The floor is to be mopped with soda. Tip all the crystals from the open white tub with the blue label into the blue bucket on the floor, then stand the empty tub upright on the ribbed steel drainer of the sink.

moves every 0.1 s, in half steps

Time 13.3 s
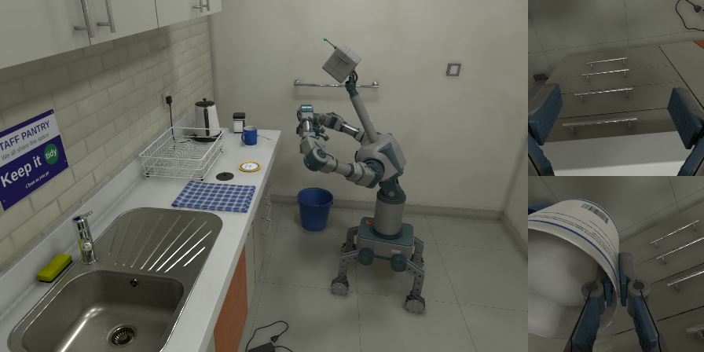C527 R567729778500600500439500421005e605699843 L551702731499600501466500406096e557684660

R503496504
R501504521502506501500e517492519
R500518542502514501500e533482533
R499532566501522498500e546490548 L504498502
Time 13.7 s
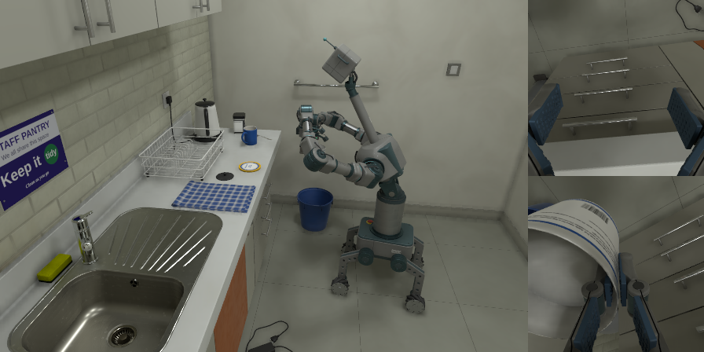C527 R567731782499600500435499424005e609697847 L550702731499600501466500406096e557684660

R499542581501526498500e548510554
R499544590503528499500e544528552
R501548591504530497500e543536549
R501550591502530496500e543538545
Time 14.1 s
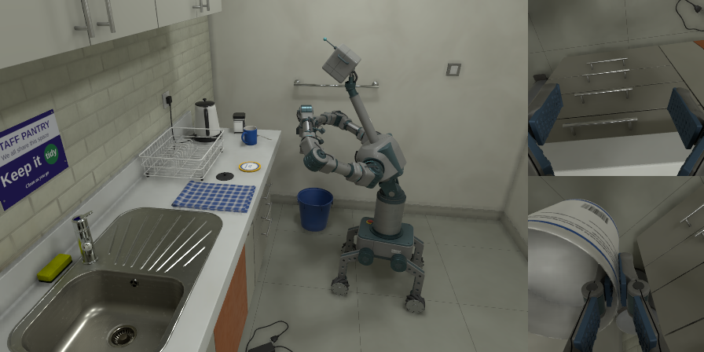C527 R566742800500600500421499439005e620702859 L551702731499600501466500406096e557684660

R502548589501530498500e545536541
R504548588503528499500e545534537
R505548587503528499500e544532532
R505552587503528499500e541528526
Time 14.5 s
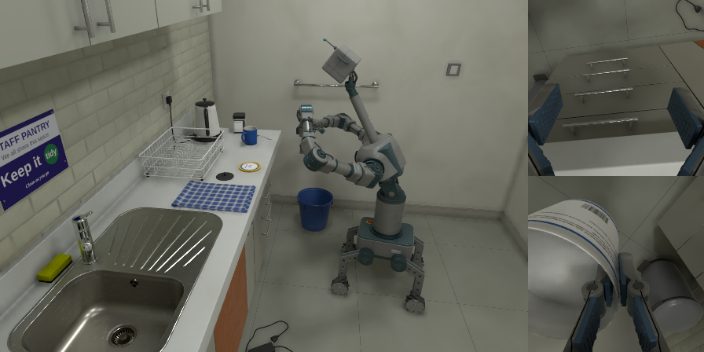C527 R566754820500600499410499457005e631709867 L551702731499600501466500406096e557684660

R505550587503528499500
R508552586502526496500
R509552584501526498500
R510554582503526499500
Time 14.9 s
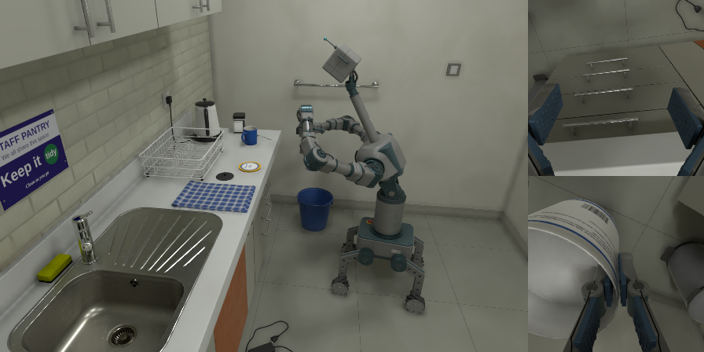C527 R567767839500600500403500476005e641715873 L551702731499600500466500406096e557684660

R510554582503526499500
R510554582500526500500
R512554581501526503500
R513556579502524505500
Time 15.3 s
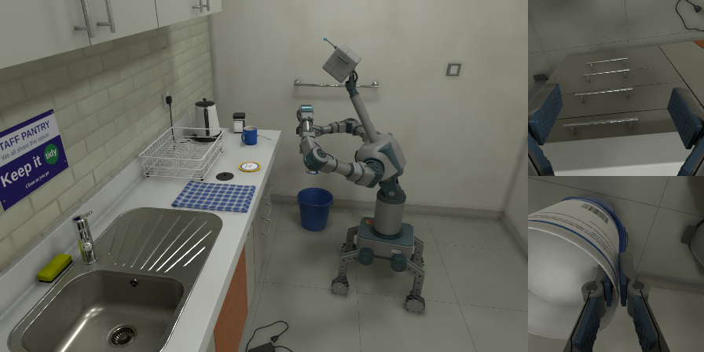C527 R569779855498600500400498494005e649721875 L551702731499600500466500406096e557684660

R513556579501524507500
R513558579501524507500
R514560578503524508500
R514562573504524511500
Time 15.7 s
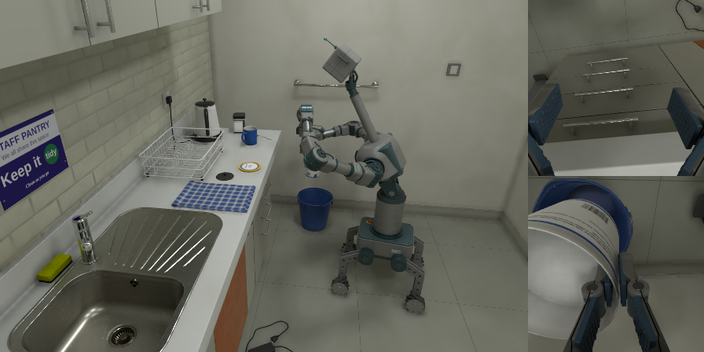C527 R571793873493600501401493512005e656726877 L551702732499600500466500406096e557684660

R515564571503524512500
R517566568505522513500
R515570562506520516500
R513574553507516519500
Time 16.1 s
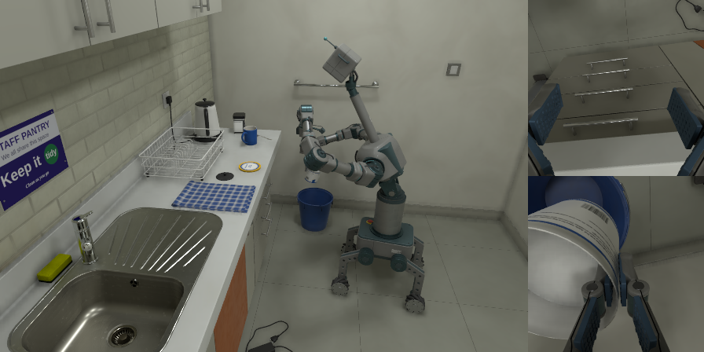C527 R575812891481598506407480530005e661732877 L551702732499600500466500406096e557684660

R513574542507514519500
R510560525507508517500
R506542512505504513500e495518497
R500518500503502508500e490510498
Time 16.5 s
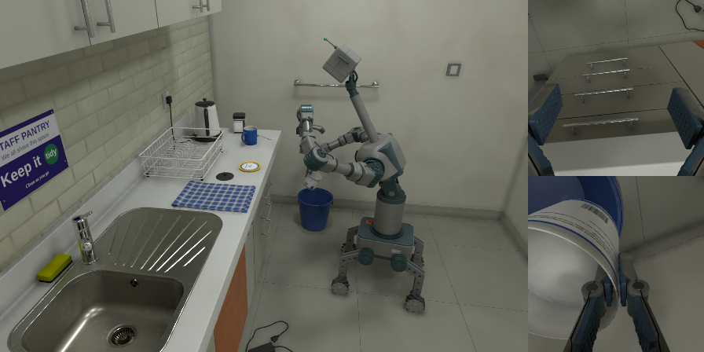C527 R577827898469594512412467535005e664737877 L551702732499600500466500406096e557684660

Re487506498
hold
hold
hold
